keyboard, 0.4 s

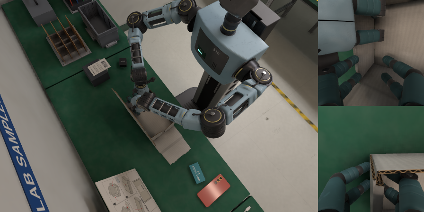R -70 1084 538, 2 100 -4, 61 -4 -79, 4, tips 19 -7 128, 19 13 128, -19 13 128, -19 -7 128. L -109 1024 461, -34 88 34, 51 48 -71, 42, tips 19 28 131, 19 -30 131, -19 -27 131, -19 28 131. Base. Camera 1102, 2 91 40, 100 -2 0

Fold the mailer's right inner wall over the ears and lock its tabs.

R> a1 r1 k6 l5 x4 L> d1 r5 s1 k6 l5 x15 index 0 1 -1 middle 0 -2 0
